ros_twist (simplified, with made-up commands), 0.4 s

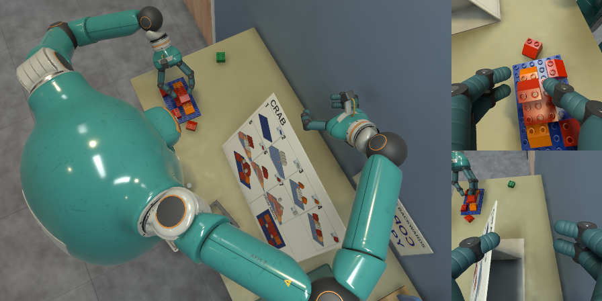R 461 -254 334, 25 72 -65, 95 -32 0, 58, tips 0 -38 136, 12 37 137, -12 37 137. L 309 125 82, -19 -68 -71, -85 48 -24, 36, tips 0 27 145, 12 -26 146, -12 -26 147. Base. Camera 37 -369 1130, 22 23 -95, 73 -68 0

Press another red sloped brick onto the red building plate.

right_twist: {linear: {x: 0.000, y: 0.000, z: 0.000}, angular: {x: 0.00, y: 0.00, z: 0.00}}
right_gripper: {position: 0.058}
right_thumb: {thumb_x: 0.000, thumb_y: 0.000, thumb_z: 0.000}
right_index: {index_x: 0.000, index_y: 0.000, index_z: 0.000}
right_middle: {middle_x: 0.000, middle_y: 0.000, middle_z: 0.000}
left_twist: {linear: {x: 0.059, y: -0.029, z: 0.002}, angular: {x: 0.00, y: 0.00, z: 0.00}}
left_gripper: {position: 0.037}
left_thumb: {thumb_x: 0.000, thumb_y: 0.000, thumb_z: 0.000}
left_index: {index_x: 0.000, index_y: 0.000, index_z: 0.000}
left_middle: {middle_x: 0.000, middle_y: 0.000, middle_z: 0.000}
cmd_vel: {linear: {x: 0.000, y: 0.000}, angular: {z: 0.000}}
